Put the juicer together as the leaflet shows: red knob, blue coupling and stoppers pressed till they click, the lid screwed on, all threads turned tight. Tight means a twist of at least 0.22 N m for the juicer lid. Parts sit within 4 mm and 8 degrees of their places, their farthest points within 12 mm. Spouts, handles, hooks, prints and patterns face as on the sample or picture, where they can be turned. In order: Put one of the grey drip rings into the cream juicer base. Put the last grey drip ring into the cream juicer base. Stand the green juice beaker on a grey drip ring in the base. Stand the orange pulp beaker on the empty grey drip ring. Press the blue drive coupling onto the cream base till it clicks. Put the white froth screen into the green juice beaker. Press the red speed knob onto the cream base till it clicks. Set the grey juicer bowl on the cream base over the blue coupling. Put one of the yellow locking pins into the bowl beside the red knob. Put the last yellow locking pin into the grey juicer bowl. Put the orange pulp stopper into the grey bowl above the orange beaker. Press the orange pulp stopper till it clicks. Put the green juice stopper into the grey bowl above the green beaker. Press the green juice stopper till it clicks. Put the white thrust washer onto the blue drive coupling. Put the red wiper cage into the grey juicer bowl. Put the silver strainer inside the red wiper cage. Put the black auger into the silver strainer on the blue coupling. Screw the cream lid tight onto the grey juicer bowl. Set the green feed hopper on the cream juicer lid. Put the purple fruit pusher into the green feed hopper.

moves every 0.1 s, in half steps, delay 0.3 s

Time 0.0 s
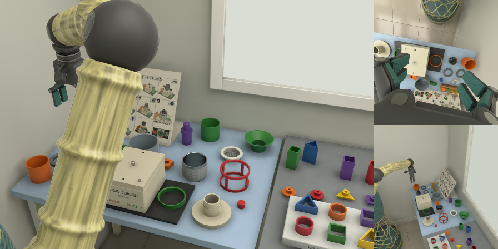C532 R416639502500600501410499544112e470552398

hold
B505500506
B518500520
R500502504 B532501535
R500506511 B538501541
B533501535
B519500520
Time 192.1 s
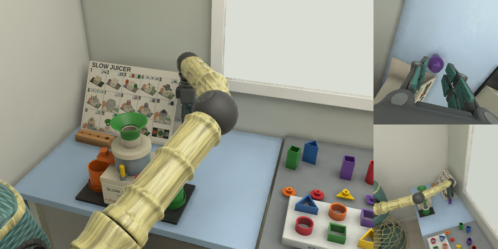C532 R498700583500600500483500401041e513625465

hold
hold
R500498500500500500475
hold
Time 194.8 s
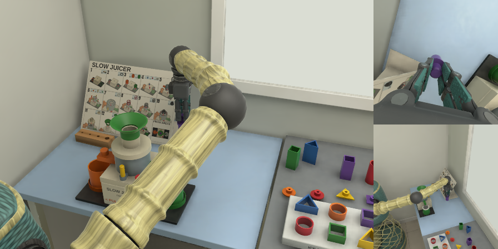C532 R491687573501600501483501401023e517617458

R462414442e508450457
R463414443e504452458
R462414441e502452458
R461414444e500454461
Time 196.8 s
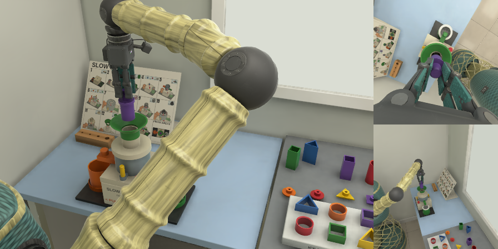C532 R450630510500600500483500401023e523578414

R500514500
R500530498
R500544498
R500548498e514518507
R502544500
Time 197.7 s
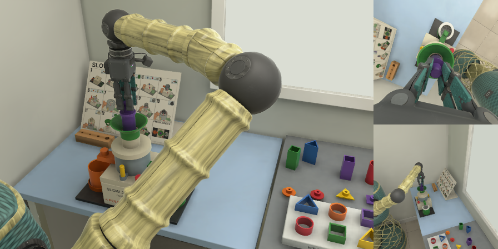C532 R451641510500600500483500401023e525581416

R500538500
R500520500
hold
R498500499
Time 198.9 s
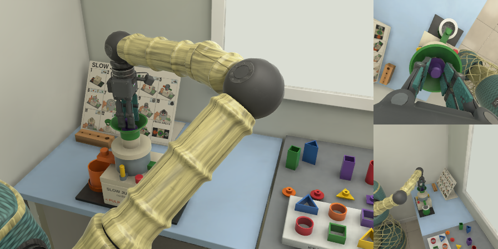C532 R451654510500600500483500401034e527585418

R501464498500500500523
R510444481
R521432462500500500540e517490454
R534438440500500500540e531498436
R542452431500500500536e535504427
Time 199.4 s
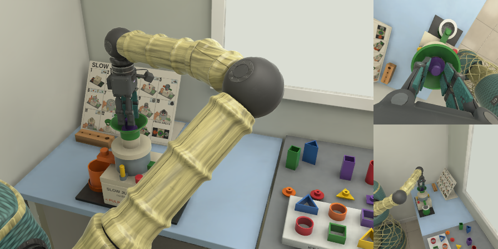C532 R451651510500600500483500401037e527584417

R535468442
R521480462
R510492483
R503498495
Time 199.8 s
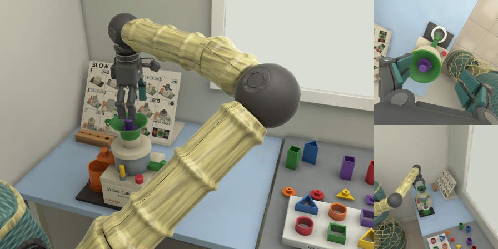C532 R458638498500600501483501401111e532583404

hold
hold
hold
hold
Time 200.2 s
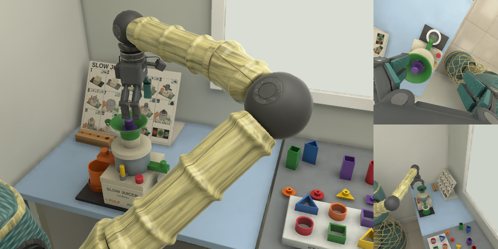C532 R461636493500600501483500401112e535583399

hold
hold
hold
hold
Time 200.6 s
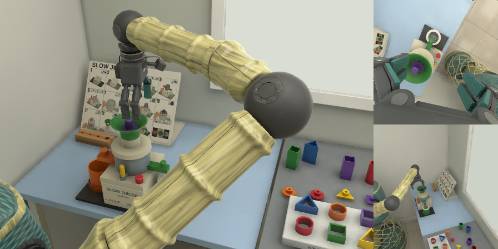C532 R461636493500600500483500401112e535583399

hold
hold
hold
hold
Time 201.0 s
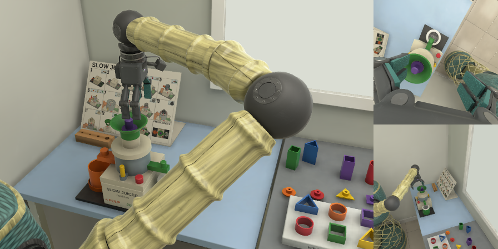C532 R461636493500600500483500401112e535583399

done
